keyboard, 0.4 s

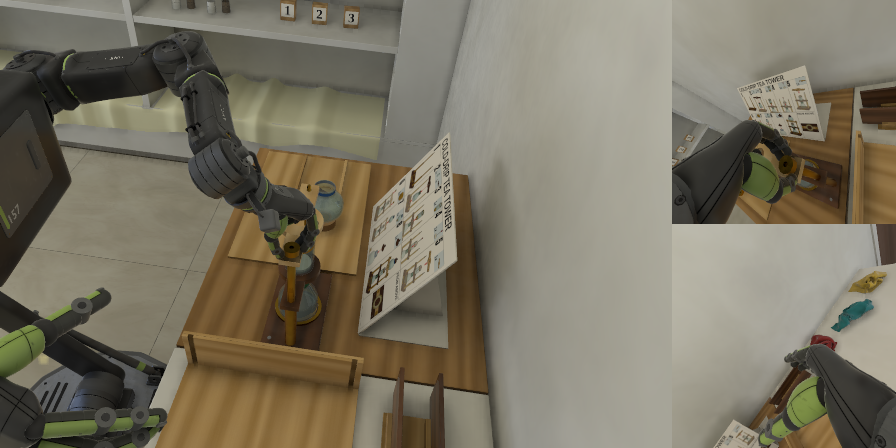R -154 394 244, 73 29 62, 54 33 -78, 96, tips 15 -12 123, 21 106 124, 4 106 125, -13 107 122, -28 104 102. L -33 625 613, 0 100 0, -82 1 -57, 26, tips 15 -26 124, 24 -67 125, 7 -67 125, -10 -40 66, -21 -39 60. Base. Camera 1699, 5 68 73, 100 -7 0

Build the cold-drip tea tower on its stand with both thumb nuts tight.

R> w1 L> r1 w1 q3 x5 thumb 0 -4 0 index 0 -1 0 middle -1 -2 0
